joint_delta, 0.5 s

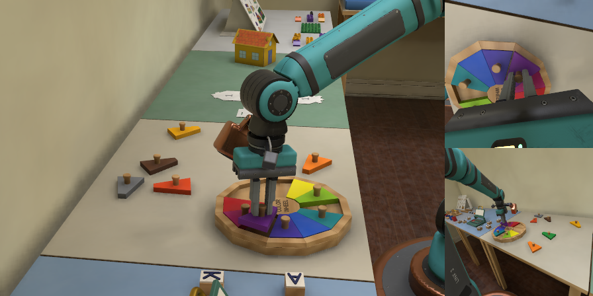R joints -48 1 113 2 62 99, 450 447 70, 1 7 -100, 78 62 5, 16. Camera 117 1372 632, 37 -83 -41, -91 -41 0

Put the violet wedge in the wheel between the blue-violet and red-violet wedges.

R501497508501488499484
